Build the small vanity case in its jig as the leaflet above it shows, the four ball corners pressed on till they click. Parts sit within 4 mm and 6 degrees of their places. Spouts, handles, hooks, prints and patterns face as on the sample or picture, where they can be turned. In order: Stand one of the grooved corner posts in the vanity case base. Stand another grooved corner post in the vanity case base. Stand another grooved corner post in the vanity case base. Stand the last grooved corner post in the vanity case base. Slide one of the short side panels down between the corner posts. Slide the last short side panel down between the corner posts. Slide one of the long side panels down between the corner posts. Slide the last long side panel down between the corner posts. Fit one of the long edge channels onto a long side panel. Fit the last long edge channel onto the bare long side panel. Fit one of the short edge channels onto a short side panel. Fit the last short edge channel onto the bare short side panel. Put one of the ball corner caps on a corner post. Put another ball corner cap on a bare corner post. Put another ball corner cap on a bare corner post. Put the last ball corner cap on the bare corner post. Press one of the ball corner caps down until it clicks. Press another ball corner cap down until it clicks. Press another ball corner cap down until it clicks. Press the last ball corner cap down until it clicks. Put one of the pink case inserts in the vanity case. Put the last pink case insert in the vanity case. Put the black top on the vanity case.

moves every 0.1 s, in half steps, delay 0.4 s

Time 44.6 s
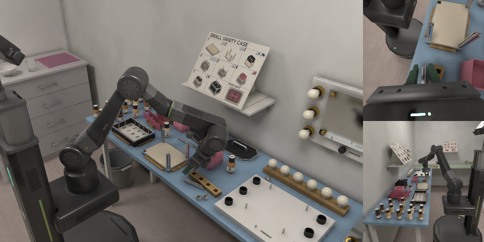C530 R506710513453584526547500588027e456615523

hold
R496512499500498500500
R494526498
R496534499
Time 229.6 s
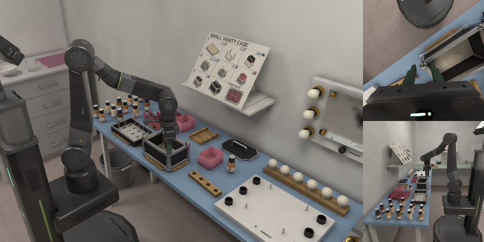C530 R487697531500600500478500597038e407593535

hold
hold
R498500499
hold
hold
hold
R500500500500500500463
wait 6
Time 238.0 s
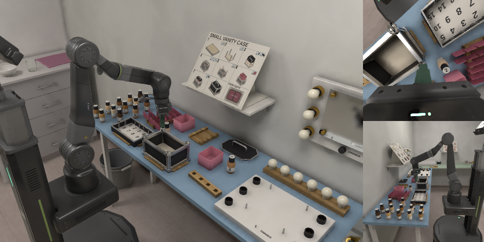C530 R478698583501600500478500598000e407594547

R531468466
R550486445
R564498433
R569500426
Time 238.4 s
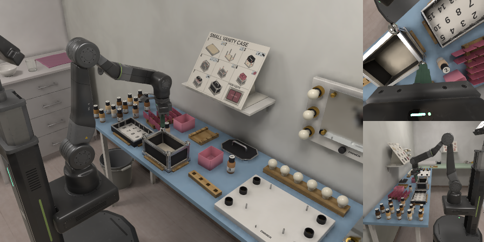C530 R478698583500600500478500598000e406594546

R570500424
R569500426
R565500431
R555504438
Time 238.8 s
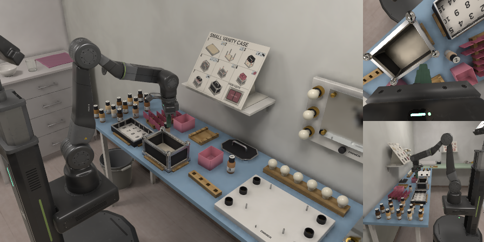C530 R486693575500600500478499598000e410594545

R536514459
R518520478
R506516492
hold
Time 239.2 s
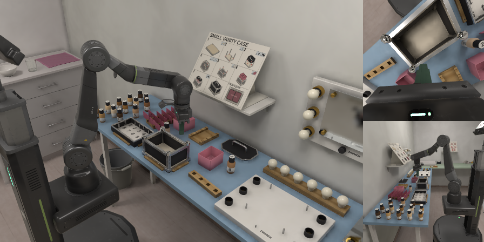C530 R502693557499600501478499598000e419596543

hold
hold
R499498502
R499500502
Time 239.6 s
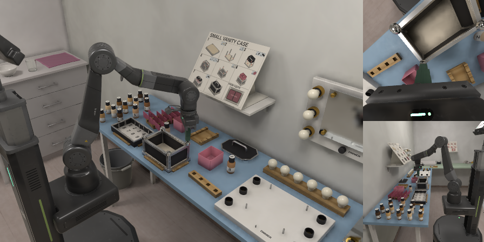C530 R508697551499600500478500598000e425598543

R497506500
R497514500
R497516500
R497520500
R497526500
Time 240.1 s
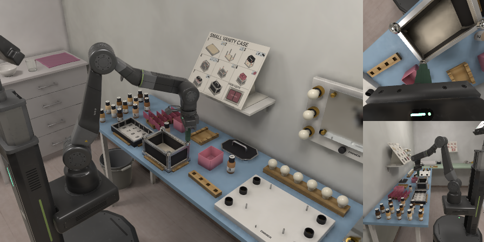C530 R508697551500600500478500598000e425598543

R496530502
R498530503
hold
hold
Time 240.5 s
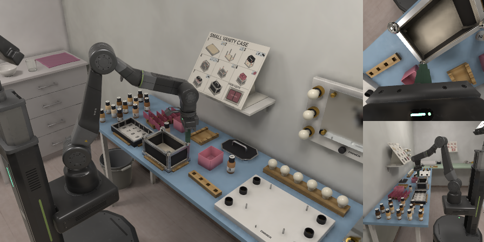C530 R508698551501600500478500598000e425598543

R497530500
hold
R497520500
R497508500
R499498502
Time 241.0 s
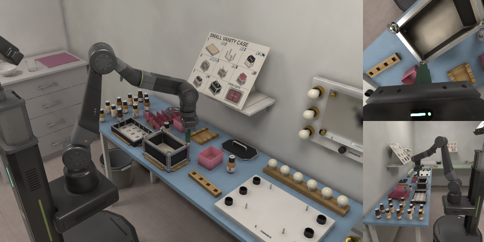C530 R508698551501600500478500598000e426598543

R499490502
hold
R498494499
hold
hold
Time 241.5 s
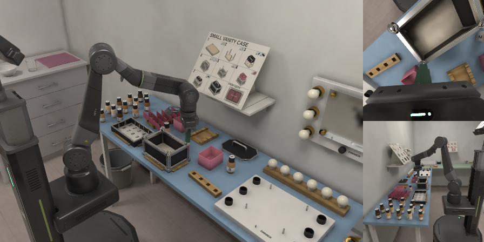C530 R508698552500600500478500598000e425599543

R507488497500498500529
R519478497501496498500
R539482493501482496500
R557492488501468491500
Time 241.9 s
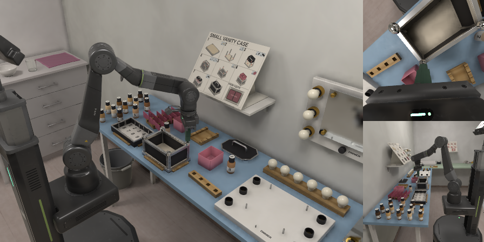C530 R508697551500600500478500598000e425598543

R576500485505456489500
R586504485505448489500
R580516487505450489500
R562524492507458490500
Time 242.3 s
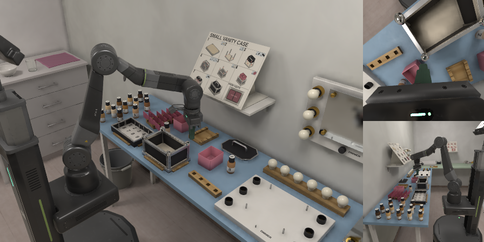C530 R512694551501600501473500596000e427599543

R538530495506468492500
R517530497503478495500
R503518500502488497500
R498504499
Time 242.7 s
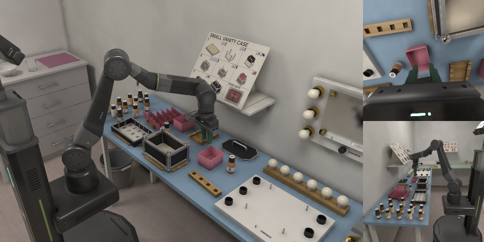C530 R531696547508599507438499579029e438604542

hold
hold
hold
hold
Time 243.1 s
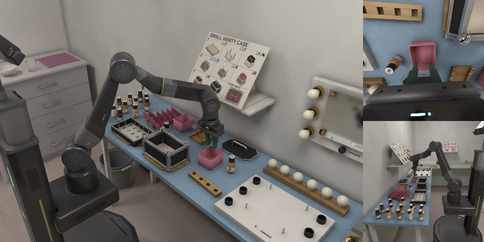C530 R535701547509599510428499569029e444607542

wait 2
R497496500
hold
R497498500
hold
R497508500
R496526499
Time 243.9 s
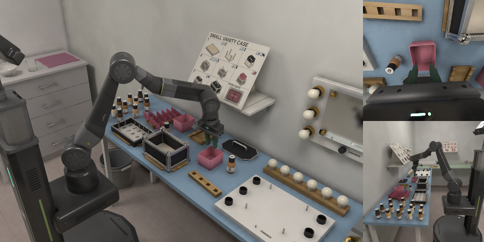C530 R535701547510599511428500569029e444607542

R496542499498502499500
R496548499
R497542500
R497536500
R497526500500500500500
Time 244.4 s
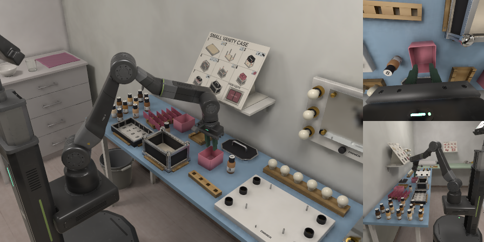C530 R535705547510599510428500569029e444608542

hold
hold
hold
hold
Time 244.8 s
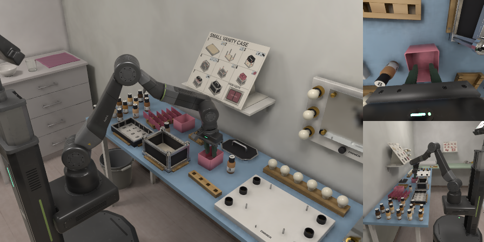C530 R535714547510599510429500570029e448610543

R498498499500500500526
hold
hold
hold
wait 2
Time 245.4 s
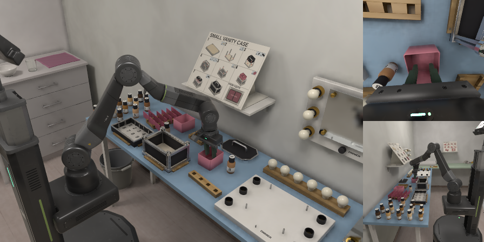C530 R535715547510599510429500570029e449610543

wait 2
R497480500
R497460500
R497444500
R497436500
R496420499
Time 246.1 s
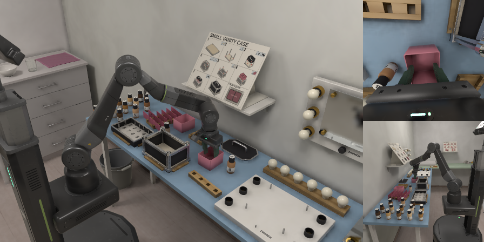C530 R535715547509599510429500570052e449610543

R487404501
R464406502
R438420505500502500500
R412450507
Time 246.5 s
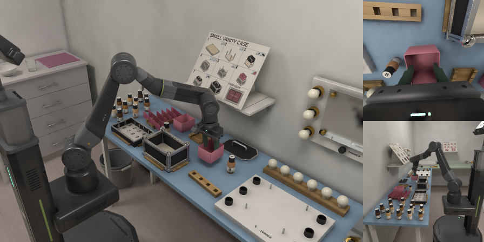C530 R534703547510599510429500570052e445608542

R397476508500504500500
R391492509
R391496509500504500500
R397498508500504500500
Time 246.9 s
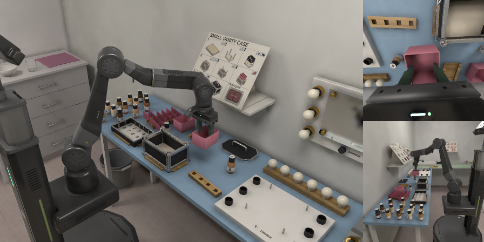C530 R525685547510599510429500571052e433601540

R405500507
R429506504
R454508502
R479506502
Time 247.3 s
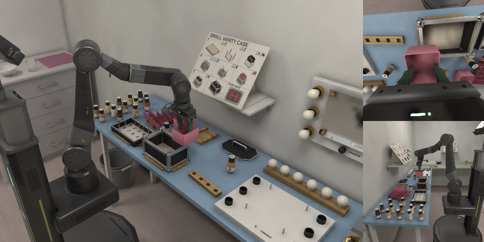C530 R503684549510599509431500573052e413594538

R492500501
hold
R500498500500502500500
hold
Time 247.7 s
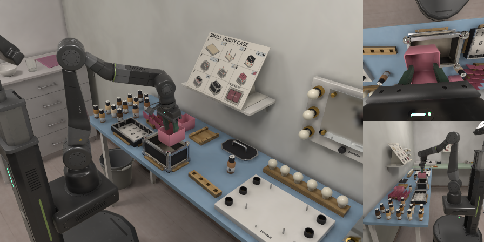C530 R490685550510599509432500573052e399592535

hold
R500514497
R500532497
R501544498
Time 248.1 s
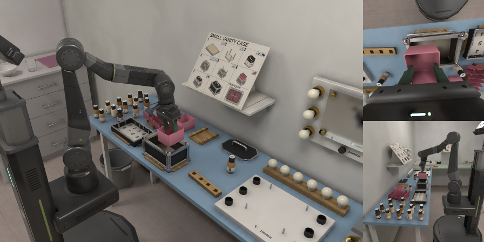C530 R489686550510599509432500573052e398592535

R500548500
R498552499
R498552499
R500552500
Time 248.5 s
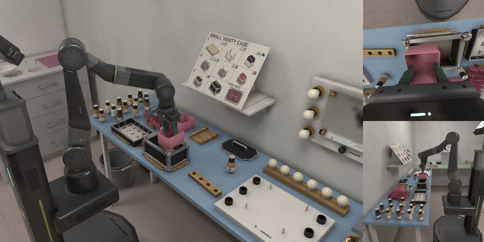C530 R489690550510599509432500574052e400592535

R499550502
R497544500
R498534499
R498518499
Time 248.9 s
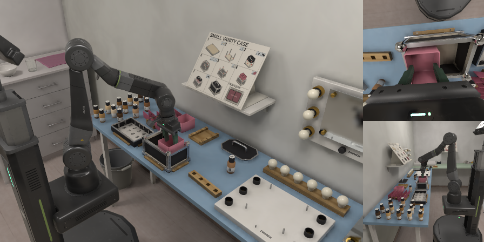C530 R490702550510599509432500574052e406593537

hold
hold
R500500500500500500490
R500500500500500500490
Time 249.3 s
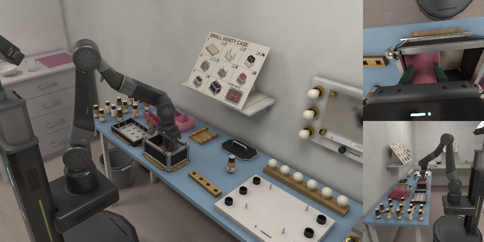C530 R490711550510599509432500573052e412594539

R497500500500500500490
R497500500
R500498500500500500488
R500498500
hold
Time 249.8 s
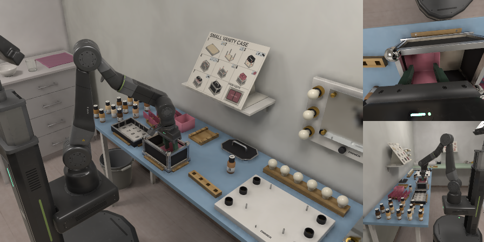C530 R490711550510599509432500574052e412594539

hold
hold
hold
hold
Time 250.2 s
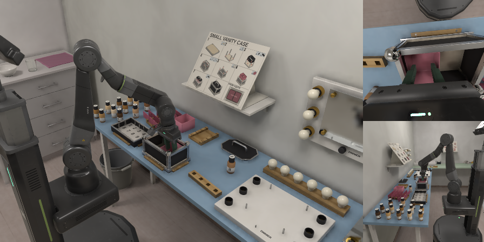C530 R490711550510599509432500574030e412594539

hold
R500500500
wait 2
R500496500
R500480500
R498462499
R497446500
R499438504
R500444517
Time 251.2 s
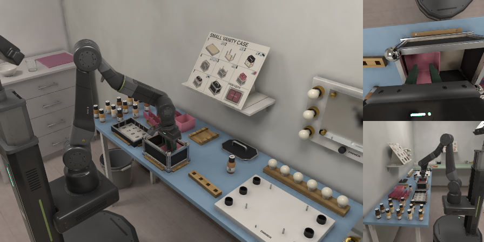C530 R490710550510599509432500574030e412594539

R502456536
R506472568503500495500
R510488595508500491500
R512496608515502486500
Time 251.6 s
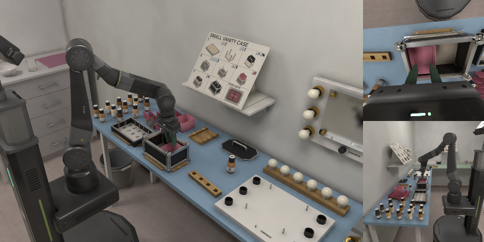C530 R490699551510599509432500574030e406593537

R513496611518504481500
R512496613518504481500
R512498613517502483500
R514502612518502481500
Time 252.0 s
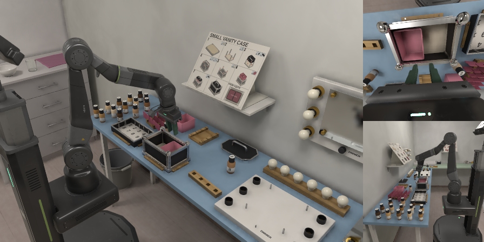C530 R492694566514598513432500574030e404592539

R516504611518504481500
R517508609518504481500
R519514606515502481500
R520526597
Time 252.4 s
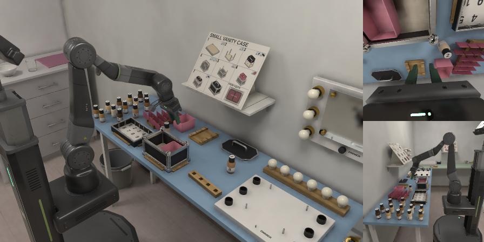C530 R495693590528593524434500575030e404593543

R521534583505500496500
R519536557
R514528529
R508514510
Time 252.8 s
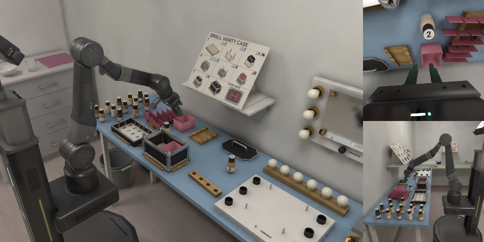C530 R498696613540586533436500577030e409595551

hold
hold
R498500499
R500502500
